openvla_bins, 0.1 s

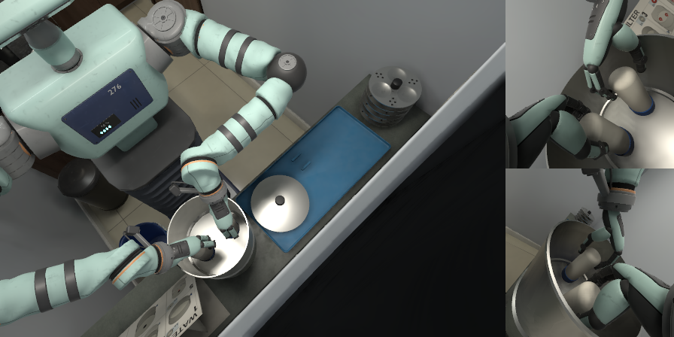R -143 202 714, 8 36 93, 94 -34 5, 54, tips 13 6 104, 18 72 106, 3 72 105. L -70 144 732, 7 36 93, -46 -82 35, 40, tips 13 -12 104, 18 -65 105, 3 -64 105. Base. Camera 989, -7 -36 -93

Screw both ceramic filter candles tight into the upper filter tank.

128 128 128 128 128 128 171 128 128 128 128 128 128 128 128 128 128 128 128 128 128 128 80 128 128 128 128 128 128 128 128 128 128 128 128
